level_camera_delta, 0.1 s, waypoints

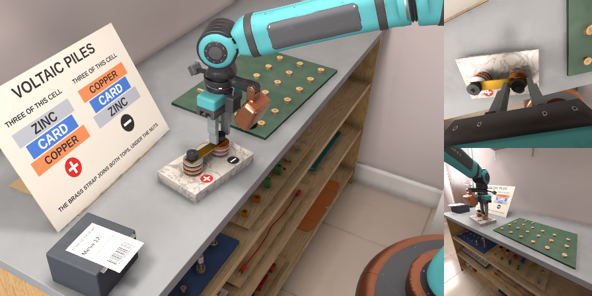R 1 693 1002, 0 100 0, 57 0 82, 36. Camera 775, 0 59 81, 100 -1 0

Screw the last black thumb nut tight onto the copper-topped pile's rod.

R500500500501523501464
